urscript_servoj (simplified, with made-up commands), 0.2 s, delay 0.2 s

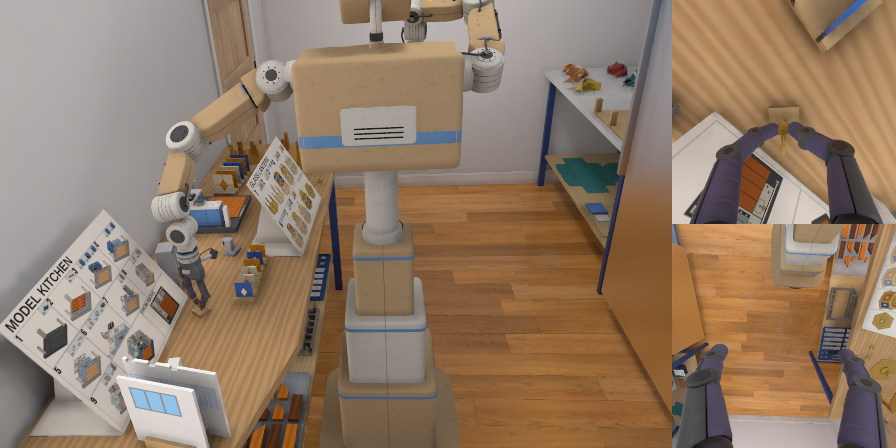R joints 115 9 -101 89 -84 25 78, 391 -119 398, 0 0 -100, 0 100 0, 126, tips 0 -74 146, 0 74 147. L joints -34 61 -117 67 57 -13 145, -247 524 39, 0 0 -100, -62 -78 0, 9, tips 0 12 146, 0 -13 146. Torso joints 751. Base. Camera -1454 -16 959, 87 10 -49, 7 -100 -7
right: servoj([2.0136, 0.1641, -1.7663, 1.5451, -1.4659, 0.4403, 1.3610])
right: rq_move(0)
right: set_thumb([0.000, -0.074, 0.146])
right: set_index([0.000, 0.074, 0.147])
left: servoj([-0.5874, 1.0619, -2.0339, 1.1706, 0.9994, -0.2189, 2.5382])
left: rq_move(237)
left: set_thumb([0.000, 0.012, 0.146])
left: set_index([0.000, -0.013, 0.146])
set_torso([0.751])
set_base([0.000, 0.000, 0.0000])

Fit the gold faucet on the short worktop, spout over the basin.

right: servoj([2.0095, 0.1644, -1.7678, 1.5462, -1.4631, 0.4364, 1.3622])
left: servoj([-0.2914, 1.3175, -2.1407, 1.4920, 0.8567, -0.1948, 2.1731])
left: rq_move(255)
left: set_thumb([0.000, 0.003, 0.142])
left: set_index([0.000, 0.000, 0.140])
set_torso([0.753])
set_base([0.000, 0.000, 0.0001])
